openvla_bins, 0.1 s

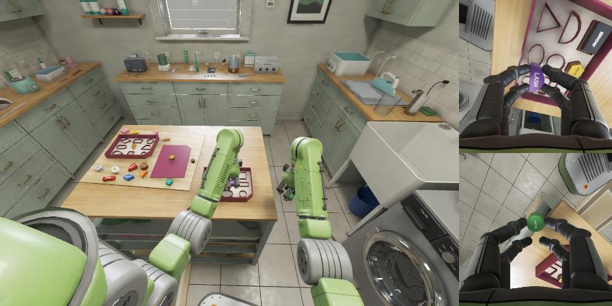R 249 167 729, 1 71 71, -79 43 -43, 25, tips 18 -20 146, 18 21 146, -18 14 145, -18 -14 145. L 3 132 764, 0 71 71, -27 -68 68, 17, tips 19 17 146, 18 -16 146, -18 -17 146, -18 17 146. Base. Head 15 45. Camera 737, 0 -70 -71

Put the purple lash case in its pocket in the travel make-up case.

128 128 128 128 128 128 21 128 128 128 128 128 128 128 128 128 128 128 128 128 128 128 128 128 128 4 128 128 128 128 128 128 128 128 128 128 128 128 126 150 123 128 128
